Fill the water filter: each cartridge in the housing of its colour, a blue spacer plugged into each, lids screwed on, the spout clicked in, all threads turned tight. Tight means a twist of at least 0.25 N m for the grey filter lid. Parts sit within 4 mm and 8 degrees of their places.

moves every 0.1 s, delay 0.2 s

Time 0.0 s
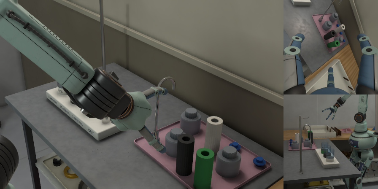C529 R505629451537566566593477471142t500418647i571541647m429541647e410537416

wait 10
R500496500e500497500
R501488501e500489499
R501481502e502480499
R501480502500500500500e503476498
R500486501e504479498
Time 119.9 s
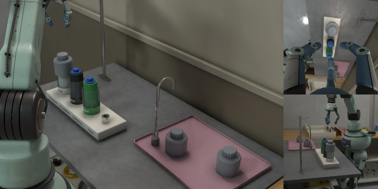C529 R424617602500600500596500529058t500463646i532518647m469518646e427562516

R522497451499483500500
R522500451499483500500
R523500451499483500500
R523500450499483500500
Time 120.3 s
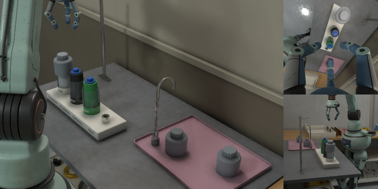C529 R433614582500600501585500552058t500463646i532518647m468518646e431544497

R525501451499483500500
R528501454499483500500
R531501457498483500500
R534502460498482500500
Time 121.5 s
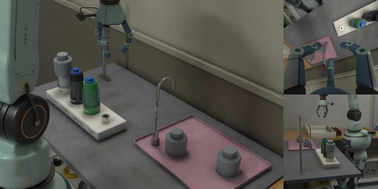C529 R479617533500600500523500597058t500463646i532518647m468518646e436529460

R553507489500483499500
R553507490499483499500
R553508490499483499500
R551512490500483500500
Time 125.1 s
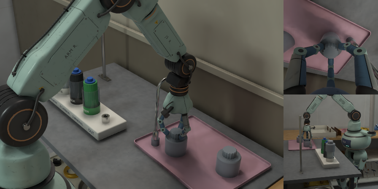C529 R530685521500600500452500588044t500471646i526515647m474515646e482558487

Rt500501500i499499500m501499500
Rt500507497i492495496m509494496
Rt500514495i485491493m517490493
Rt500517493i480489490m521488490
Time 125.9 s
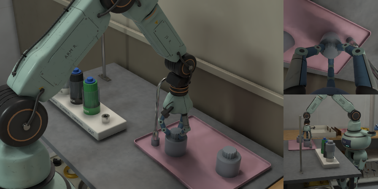C529 R530686521500600500452500588038t500473646i523513646m477514646e482558487

R496456497501497499500
R492450494502493499500
R486449489503488498500
R481452485504485497500
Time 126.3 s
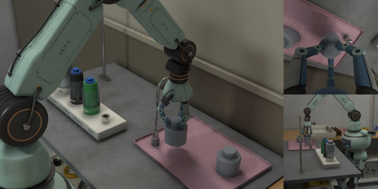C529 R529671520501600501449500586038t500473646i523513646m477514646e476552483

R476456483504483496500
R474461483503482496500
R471467487503482496500
R470473494502482496500
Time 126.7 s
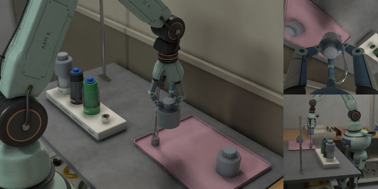C529 R521651514506600508431498572038t500473646i523513646m477514646e461538471

R469478502501482497500
R467481509501481498500
R465486517500481499500
R463489524499481499500
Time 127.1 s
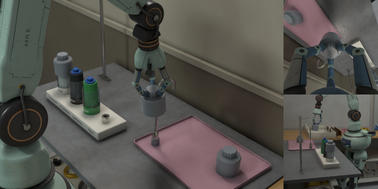C529 R507639512509599513414501551038t500473646i523513646m477514646e445530461

R463492530499482499500
R463493534498481500500
R465494535498481500500
R466496536498481500500
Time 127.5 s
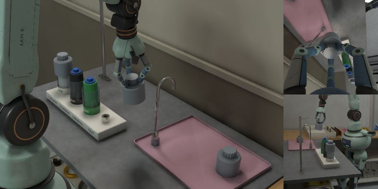C529 R491635523508599514403504525038t500473646i523513646m477514646e437528457

R467497537498482501500
R470498537498482501500
R471500539498481501500
R473502539497481501500
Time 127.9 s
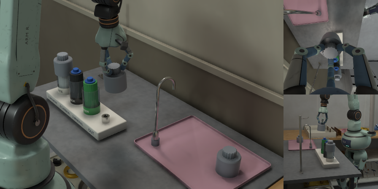C529 R478633537505599512400505500038t500473646i523513646m477514646e437529462

R474502539497482501500
R475501539498481500500
R475500537498481500500
R475500537498481500500
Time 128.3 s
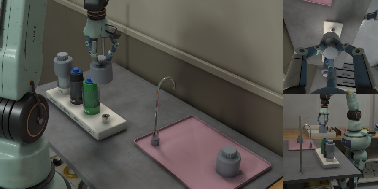C529 R465633553501600508404504472038t500473646i523513646m477514646e439533474

R475500536498481500500
R475500535498482500500
R475500534499482500500
R475501533499481500500
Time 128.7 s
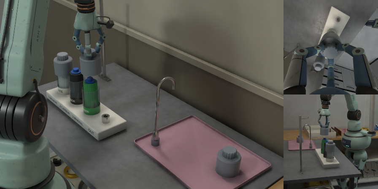C529 R453633571500600504418502443038t500473646i523513646m477514646e438538487

R473502531498481500500
R473505529498482500500
R476509523499485500500
R482511515499489500500
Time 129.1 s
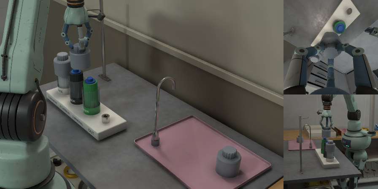C529 R441634585500600501437501422038t500473646i523513646m477514646e435546499

R490508508500494500500
hold
hold
hold
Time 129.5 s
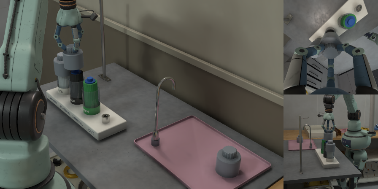C529 R435638590500600499449500414038t500473646i523513646m477514646e432552506

hold
hold
R503509500
R505519501
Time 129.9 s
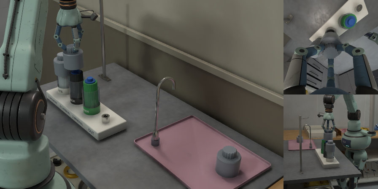C529 R435638590500600500448500414038t500473646i523513646m477514646e432552506

R504526501
R501526500
R500520500
R500514499
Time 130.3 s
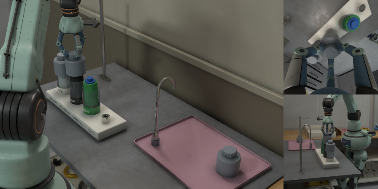C529 R436646591500600500448500414038t500473646i523513646m477514646e433553508

R500510500
R500508500
R500505500
hold
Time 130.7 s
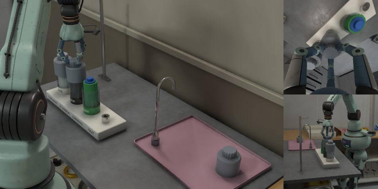C529 R436653591500600500448500414038t500473646i523513646m477514646e433555510

hold
R499503501500522500500t500518492i477486488m523483487
R499503501500544500500t500528486i467480478m533478477
R499502500500552500500t500529485i464480475m534476475
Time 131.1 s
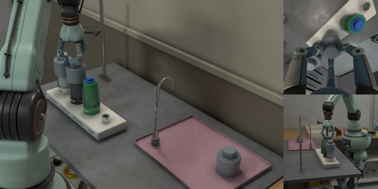C529 R436653590500600500448500415038t500474646i523514646m477515646e433555510

R500502500500553500500
R500502500501553499500t500530484
R499502500501554499500
R499502500500555500500
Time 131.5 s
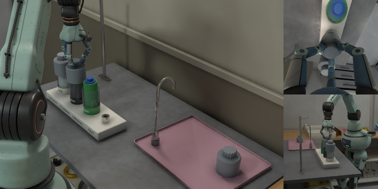C529 R436653590500600500403500477037t500474646i523512646m478515645e433555510

R499502500500554500500
R499502500501553500500
R499502500501554500500
R499502500500555500500i464482476m533475475
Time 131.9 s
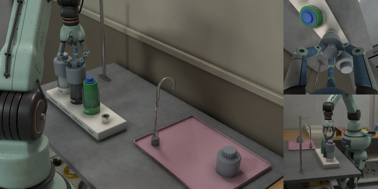C529 R436653590500600500411500545037t500474646i523512645m478514645e433555510

R499502501500555500500
R499502501501554500500
R499502501501554499500
R499502501500554499500
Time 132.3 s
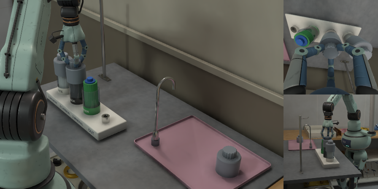C529 R436653590500600500479500598036t500474646i522512645m477514645e433556510

R499502501501554500500
R499502501501554500500
R499501501501554499500
R499501501501554499500
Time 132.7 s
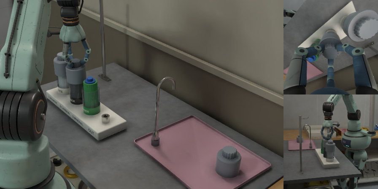C529 R436653590500600500555500583036t500474646i522513645m477513646e433556510

R499501501501554500500
R499501501501554500500
R499501501501553499500
R499501501501554499500
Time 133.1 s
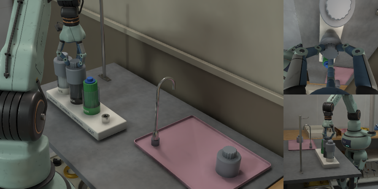C529 R436653591500600500598500519036t500474645i521513645m476514646e433556510

R499501501501554499500
R499501501500554500500
R499501501501555500500
R499501501501554499500
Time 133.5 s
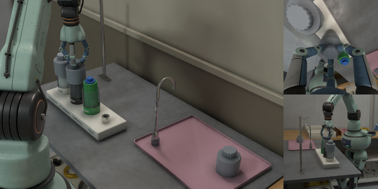C529 R436654591500600500583500444036t500474645i521514645m476514646e433556511

R499501501500551499500t499529485m535476474
R499501501500532499500
hold
hold
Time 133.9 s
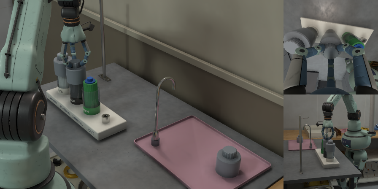C529 R436654591500600500524500403036t500474645i522514645m477514646e433556511

hold
R499501501500499500500t500515494i481489491m520486490
R499501501500498500500t500499500i499500500m501500500
R499500500500498500500t500498500i502501500m498501500
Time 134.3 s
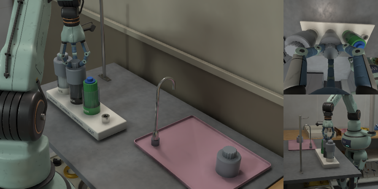C529 R436654591500600500520500402037t500474645i522514646m477514646e433556511

R499501500500498500500t500496500i503501500m497502500
R500501500500497500500t500493500i507503500m494503500
R500500500500494500500t500492501i508503500m494503500
R500499500500477500500t500495501m496502500
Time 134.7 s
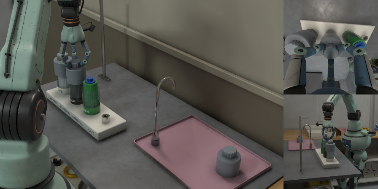C529 R436654591500600500522500403043t500471646i524515646m474516646e433556510

R500499500499459500500i502501500
R500500499499451500500
R500500500500450501500
R500500500500448501500
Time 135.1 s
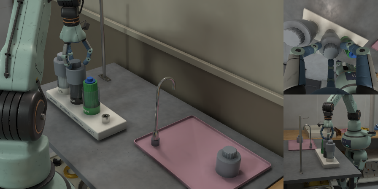C529 R436654591500600500554500416056t500464646i532518646m469518646e433556511

R501500500499448500500
R500500500499449500500
R500500500500448501500
R500500500500449501500
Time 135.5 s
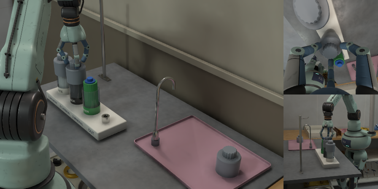C529 R436654591500600500599500485056t500464646i531518646m469518646e433556510

R500500500499449500500
R500500500499449500500
R500500500499449501500
R500500500500449501500
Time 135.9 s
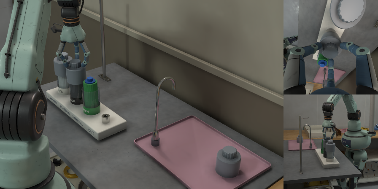C529 R436654591500600500582500558056t500464646i531518646m469518646e433556510

R500500500500449500500
R500500500499449500500
R500500500499449500500
R500501500500449501500
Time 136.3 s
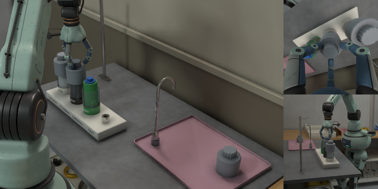C529 R436653590500600500518500598056t500464646i531518646m469518646e433556510

R500500500500449501500
R500500500499449500500
R500500500499450500500
R500500500499449500500
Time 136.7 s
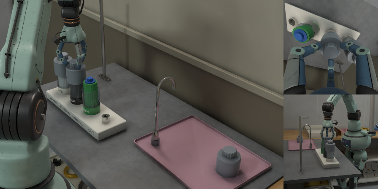C529 R436654590500600500445500583056t500464646i531518646m469518646e433556510

R500500500500449500500
R500500500500448501500
R500500500499449501500
R500500500499449500500
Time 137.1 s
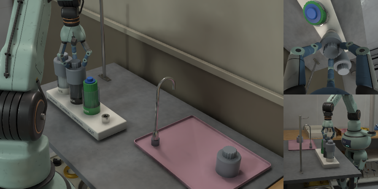C529 R436654591500600500402500522056t500464646i531518646m469518646e433556510

R500500500500449500500
R500500500500449500500
R500500499500449500500t500505500i497498500m504497500
R500500500499449501500
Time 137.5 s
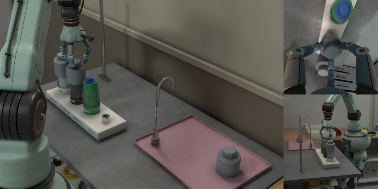C529 R436654591500600500414500449056t500464646i531518646m469518646e433556510

R500500500499451501500t500505500i496498500
R500500500500471500500t500505500i497498500m504498500
Rt500505500i497498500m504498500
R500500500500501500500t500505500i497498500
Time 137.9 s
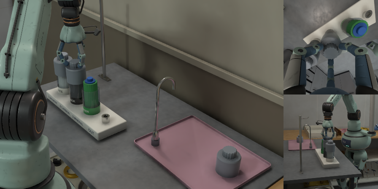C529 R436654590500600500468500405047t500470646i528516646m473516646e433556511

R500500500500506500500t500499500i497498500m499500500
R500500500500523500500t500499500i497498501
R500501500500541500500t500506498i494497498m507495498
R500501500501550500500t500520493i479489490m523487490
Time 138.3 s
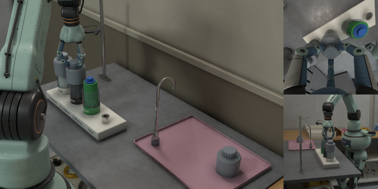C529 R436653591500600500463500407042t500472647i525514646m474515647e433556510

R500500500501552499500t500530485i466482478m534480478
R500500500500552499500t500529485i465482477m534479477
R499500500500551500500t500522489i472486484m526482484
R499500500501552500500t500521490i473487485m525482485
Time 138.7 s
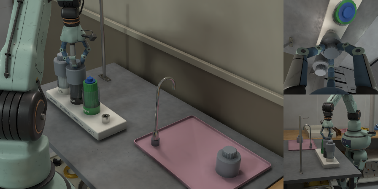C529 R436654590500600500411500455037t500475646i524512646m477515646e433556510

R499500500501552500500t500524488i469485482m528480482
R499500501500552500500t500527485i466483478m531478478
R500500501500552500500t500530483i463482475m534476475
R500500501501552499500
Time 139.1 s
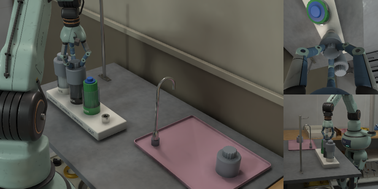C529 R436654590500600500405500530037t500475646i524512646m477515646e433556510

R500500501501552499500
R500500501501552500500
R500500502501551500500
R500500502500552499500
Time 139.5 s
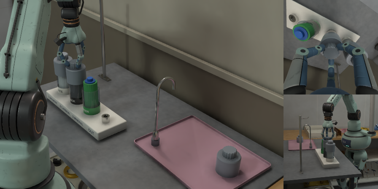C529 R436654590500600500453500588037t500475646i524512645m477515646e433556510

R500500502500553499500
R501500502501553499500
R501500501501551499500
R501500501501552499500i464483476m534476475
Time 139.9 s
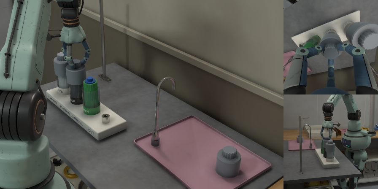C529 R436654590500600499519501598037t500475646i523512645m477515646e433556511

R501500501501552499500
R501500501501552499500
R502500501501551499500
R502500500501552499500
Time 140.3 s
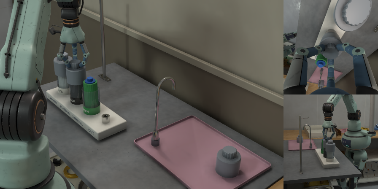C529 R436654590500600500587500549037t500475646i523512645m477514646e433556511

R502500500501553499500
R502500500500552499500
R501500500500552499500
R501500500500552499500
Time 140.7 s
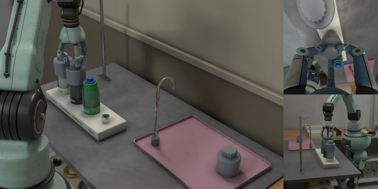C529 R436655591500600500597500475037t500475646i523512645m477514646e433556511

R501500499500551499500
R501500499500552499500t500525488i470486483m529478481
R501500499500549499500m528479482
R501500499500530499500t500527486i467485480m532477478
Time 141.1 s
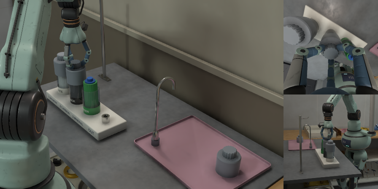C529 R436655591500600500552500415037t500475646i523512645m477514646e433556511

Rt500530483i464483476m535476474
R500500499500501500500
R500500499500500500500
hold
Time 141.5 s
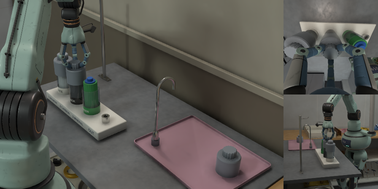C529 R436655591500600500518500402037t500475646i523513645m476514646e433556511

hold
R500500499500498500500t500523489i472486485m528481483
R500500499500497500500t500508497i490495496m510493496
R500499499499497500500t500499500i501500500m499500500
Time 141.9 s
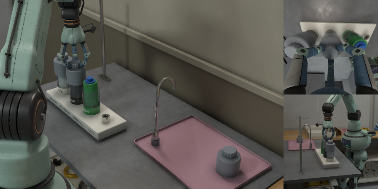C529 R436655591500600500518500402037t500475646i523513645m476514646e433556511

R500499499499497499500t500497500i503501500m498502500
R500500499500497499500t500496500i504502500m497503500
R500500499500493500500t500492500i507504500m494504500
R500499500500477501500t500491500m496503500
